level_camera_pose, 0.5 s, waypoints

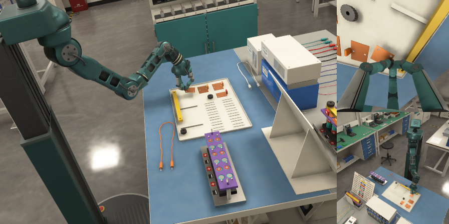R -67 819 1383, -5 99 9, -100 -5 6, 3, tips 0 -14 152, 7 4 150, -6 4 151. Base. Camera 880, -10 57 82, 98 18 0
R483705596495599509400495506003t500500500i500500500m500500500 B500500500

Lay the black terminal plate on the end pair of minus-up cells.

R491701589497593535418477553000t500515492i493492494m507491494 B500500499
